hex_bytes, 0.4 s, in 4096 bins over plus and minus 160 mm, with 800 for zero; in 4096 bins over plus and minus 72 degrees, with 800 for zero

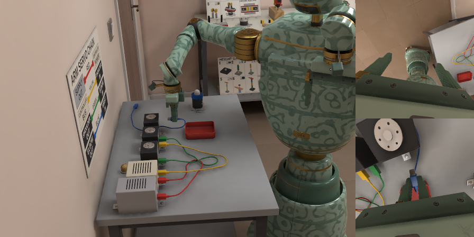R -60 758 1442, 1 100 1, 9 -1 100, 15. L 369 482 935, 0 100 0, -84 0 54, 110. Base. Camera 829, -3 47 88, 100 6 0

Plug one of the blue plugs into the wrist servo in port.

90D6F997C7F8808779FFF800800800800800800000800800800
